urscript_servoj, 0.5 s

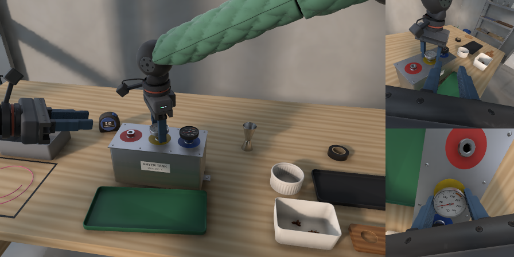R joints -47 146 26 88 130 -61 139, 865 -387 149, 0 0 -100, 90 -44 0, 52. L joints 81 17 -70 71 142 -65 113, 869 -185 277, -34 -91 -26, -94 35 1, 30. Torso joints 533. Camera 313 95 637, 56 -62 -55, -74 -67 1
servoj([-0.8272, 2.5398, 0.4501, 1.5413, 2.2756, -1.0631, 2.4324]) # right
rq_move(135) # right
servoj([1.4196, 0.2902, -1.2266, 1.2412, 2.4781, -1.1305, 1.9684]) # left
rq_move(186) # left
set_torso([0.533])

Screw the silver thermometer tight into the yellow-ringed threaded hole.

servoj([-0.8784, 2.4660, 0.5760, 1.5424, 2.1593, -1.1352, 2.3919]) # right
rq_move(107) # right
servoj([1.4201, 0.2917, -1.2259, 1.2431, 2.4784, -1.1304, 1.9693]) # left
set_torso([0.532])
